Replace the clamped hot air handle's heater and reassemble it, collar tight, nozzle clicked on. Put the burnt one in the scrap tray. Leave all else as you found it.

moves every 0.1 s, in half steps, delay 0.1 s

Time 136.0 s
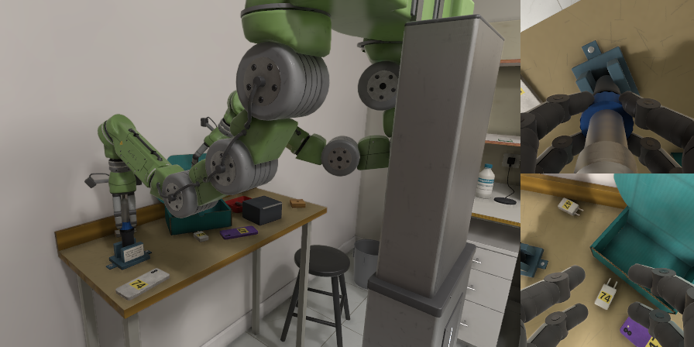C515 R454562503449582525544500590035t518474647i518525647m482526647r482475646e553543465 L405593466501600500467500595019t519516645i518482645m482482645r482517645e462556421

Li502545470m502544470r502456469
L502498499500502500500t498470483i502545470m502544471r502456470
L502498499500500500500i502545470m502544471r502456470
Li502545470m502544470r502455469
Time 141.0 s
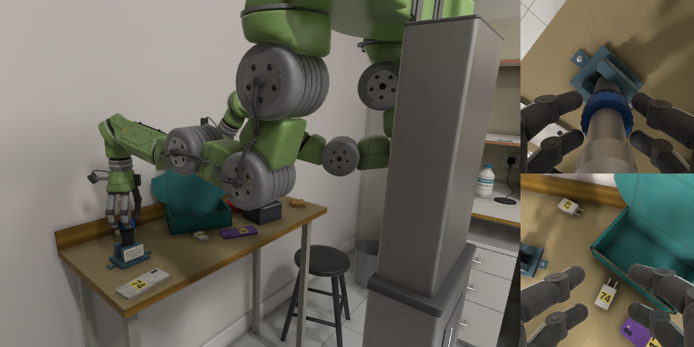C515 R454562503449582525544500590035t518474647i518525647m482526647r482475646e553543465 L405592466500600500500500600037t518526647i518473646m482473646r482527646e466532418

Lt500495500i500504501m500504501r500496501
L502500499500502500500t500495500i500504500m500504500r500495500
L502500499500506500500t500495500i500505500m500505500r500494500
L502500499500526500500t501500500i500506500m500505500r500494500
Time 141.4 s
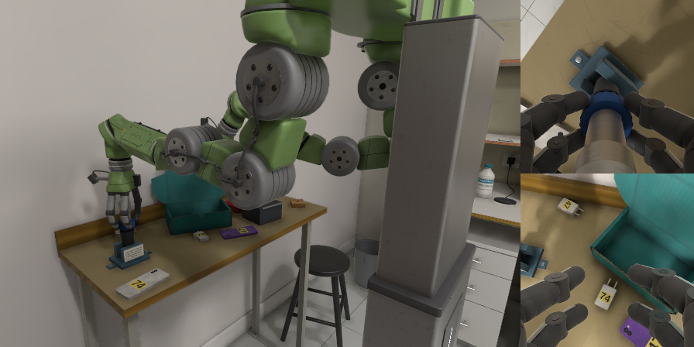C515 R454562503449582525544500590035t518474647i518525647m482526647r482475646e553543465 L405593466500600500502500600028t518521647i518477647m482477647r482522647e465532418

Re500500502 L502498499500552502500t500501500i500501500m500501500r500498500e500516502
L502500499500578502500t500485494i500520492m500519492r500480492
L502500499500598500500t500472487i500536481m500536481r500463480
L502500499500608500500t500471485i500538478m500538479r500461477
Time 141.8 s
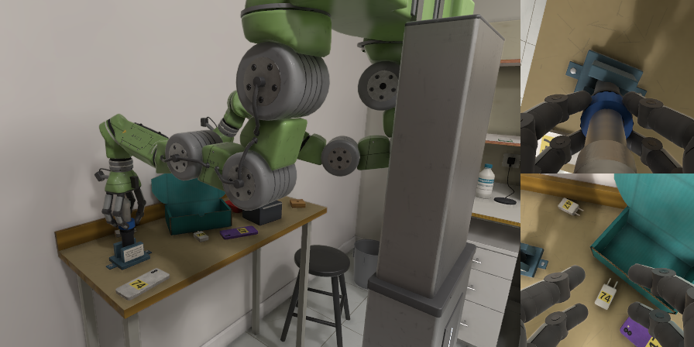C515 R454562503449582525544500590035t518474647i518525647m482526647r482475646e553543465 L405593466500600500553500585022t519518646i518480646m482481646r482519646e465535418

L502498499500610500500t499471484i500541476m500540477r500459475
Re500500502 L502496499500610500500t498469482i500544472m500543473r500456471e495522505
L502496500500610500500t498468481i500546470m500545471r500455469
L502496500500610502500
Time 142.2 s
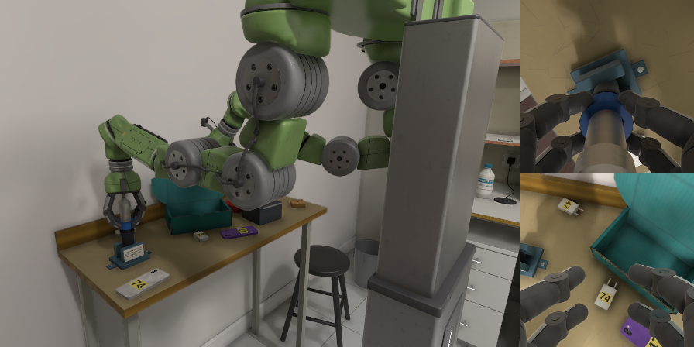C515 R454562503449582525544500590035t518474647i518525647m482526647r482475646e553543465 L405593466500600500595500531019t520516645i518481645m482482645r482518646e465538418

L502496500500610502500
L502496500500610500500
L502496500500610500500
Re498500501 L502496500500610500500e495520503
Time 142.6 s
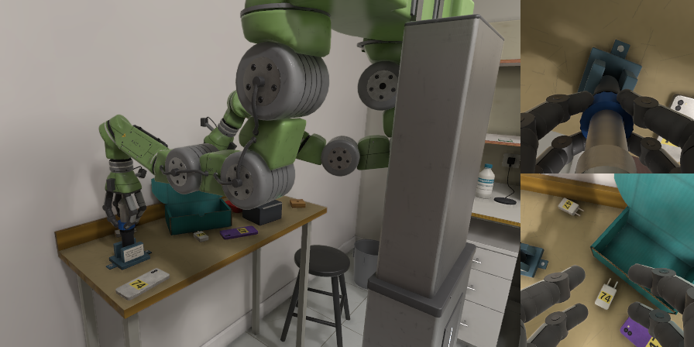C515 R454562503449582525544500590035t518474647i518525647m482526647r482475646e553543465 L405593466500600500588500453018t521515645i518481645m482482645r482518646e465542419

L502496500500610500500
L502498500500612500500
L502498500500610500500
L502498500500610500500
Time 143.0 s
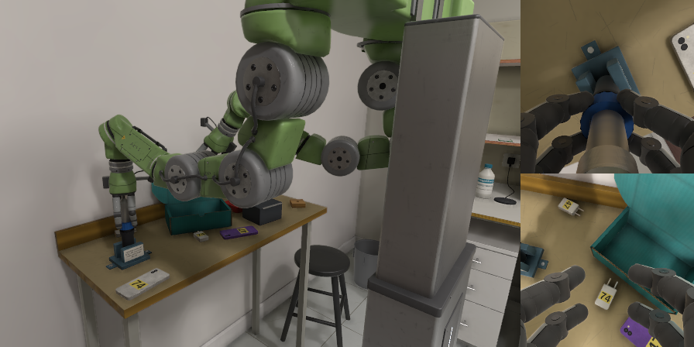C515 R454562503449582525544500590035t518474647i518525647m482526647r482475646e553543465 L405593466499600500527500404018t521515645i518481645m482482645r482518646e464546419

L502498500500610500500
L502498500500610500500
Re498500500 L504498501500610500500e495518505
L504498501500610500500
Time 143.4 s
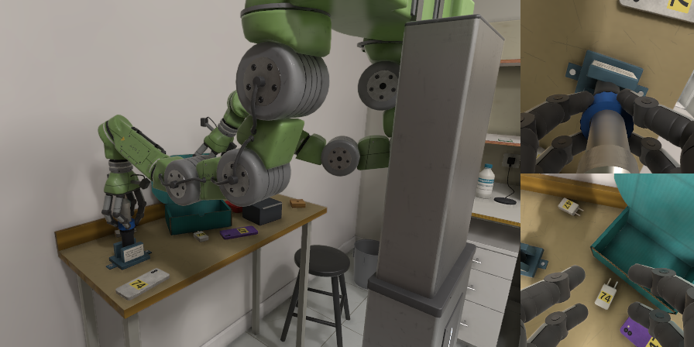C515 R454562503449582525544500590035t518474647i518525647m482526647r482475646e553543465 L405593466500600500450500413018t521515645i518481645m482482645r482518646e464548419

L504498501500610500500
L504498499500610502500
L504498499500610502500
L502498500498610501500
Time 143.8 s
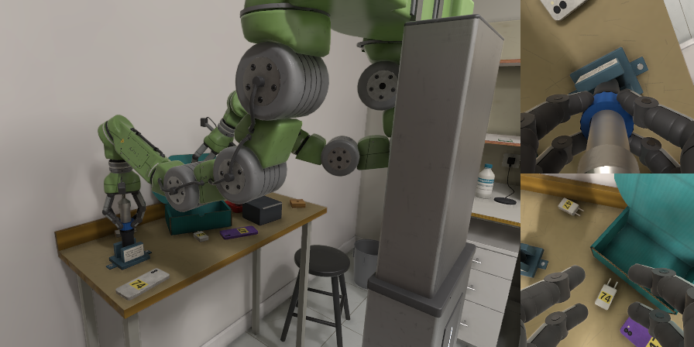C515 R454562503449582525544500590035t518474647i518525647m482526647r482475646e553543465 L405593466500600501403500476018t521515645i518481645m482482645r482518646e463552420

L502498500500610500500
L504498499500610500500
L504498499500610502500
L502498499500610502500
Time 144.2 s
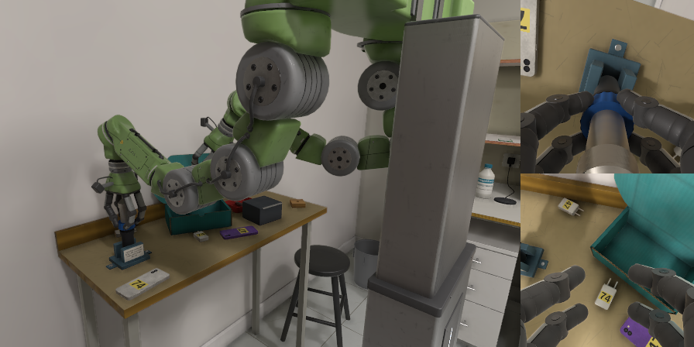C515 R454562503449582525544500590035t518474647i518525647m482526647r482475646e553543465 L405593466500600500421500561018t521515645i518481645m482482645r482518646e463554420

L502498499500608500500
L502498499500592500500
L502498499500572502500
L502498499500540502500
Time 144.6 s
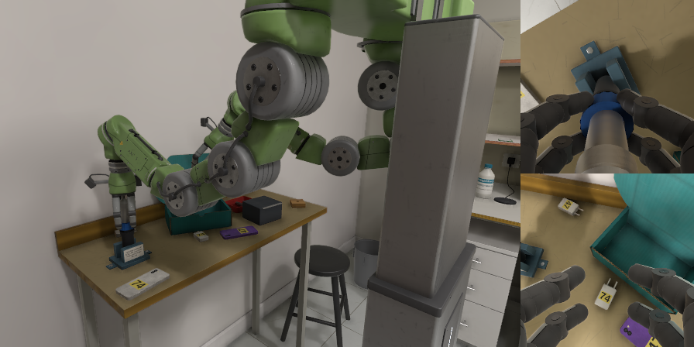C515 R454562503449582525544500590035t518474647i518525647m482526647r482475646e553543465 L405594466500600500471500596018t521515645i518481645m482482645r482518646e462555421

L502498499500514500500
hold
hold
Li500545471m500544471
L502496499501498502500t497478488i500535481m500534481r500465480
